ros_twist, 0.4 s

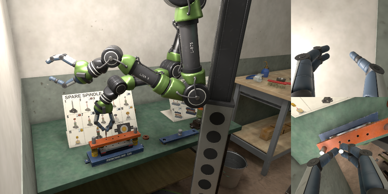R 402 163 953, -3 -2 -100, -86 -52 4, 4, tips 0 -10 145, 12 11 146, -12 10 146. L 512 356 1284, 96 29 4, 4 1 -100, 50, tips 0 35 145, 12 -33 146, -12 -33 147. Base. Camera -31 983 1489, 25 -90 -37, -96 -28 4

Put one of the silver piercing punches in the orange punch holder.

right_twist: {linear: {x: -0.001, y: 0.000, z: -0.022}, angular: {x: 0.00, y: 0.00, z: 0.00}}
right_gripper: {position: 0.000}
right_thumb: {thumb_x: 0.000, thumb_y: 0.000, thumb_z: 0.000}
right_index: {index_x: 0.000, index_y: 0.000, index_z: 0.000}
right_middle: {middle_x: 0.000, middle_y: 0.000, middle_z: 0.000}
left_twist: {linear: {x: 0.000, y: 0.000, z: 0.000}, angular: {x: 0.00, y: 0.00, z: 0.00}}
left_gripper: {position: 0.050}
left_thumb: {thumb_x: 0.000, thumb_y: 0.000, thumb_z: 0.000}
left_index: {index_x: 0.000, index_y: 0.000, index_z: 0.000}
left_middle: {middle_x: 0.000, middle_y: 0.000, middle_z: 0.000}
cmd_vel: {linear: {x: 0.000, y: 0.000}, angular: {z: 0.000}}
